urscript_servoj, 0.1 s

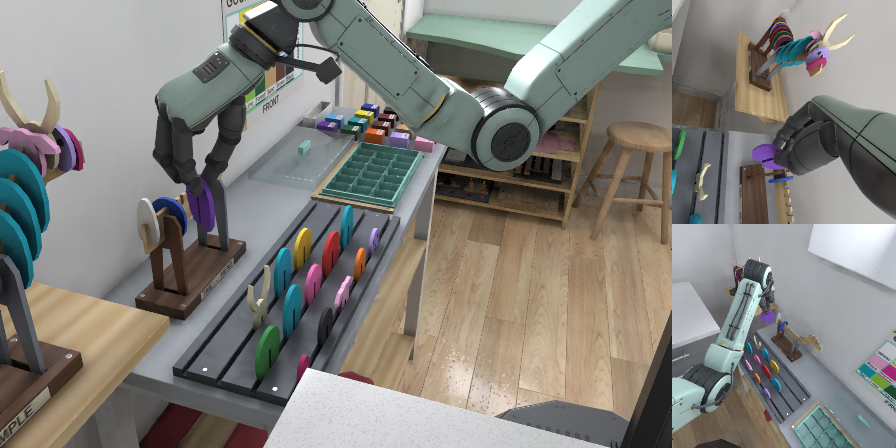R joints -27 38 93 6 -90 -25, 685 346 230, 19 -9 -98, 62 78 5, 1, tips 19 45 148, 31 65 150, 8 65 150, -14 52 67. Torso joints 659. Base. Camera 343 1002 580, 21 -84 -50, -97 -26 3
servoj([-0.4794, 0.6566, 1.6247, 0.1047, -1.5664, -0.4431])
rq_move(252)
set_thumb([0.019, 0.045, 0.148])
set_index([0.031, 0.065, 0.150])
set_middle([0.008, 0.065, 0.150])
set_ring([-0.014, 0.052, 0.067])
set_torso([0.659])
set_base([0.000, 0.000, 0.0000])

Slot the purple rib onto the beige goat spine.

servoj([-0.3948, 0.7049, 1.5662, 0.2639, -1.6003, -0.6200])
rq_move(255)
set_thumb([0.021, 0.055, 0.145])
set_index([0.030, 0.060, 0.148])
set_middle([0.007, 0.060, 0.148])
